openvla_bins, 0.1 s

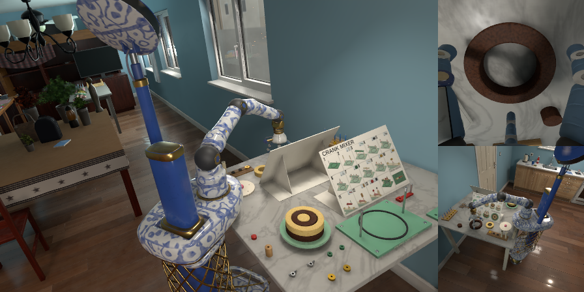R 375 53 1753, 16 89 42, 23 -45 87, 142, tips 0 -89 143, 78 45 142, -78 45 142. Base. Camera 876, -16 -90 -41

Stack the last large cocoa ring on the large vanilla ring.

129 131 129 128 128 128 255 128 130 128 124 126 129 131 126 129 128 128 128
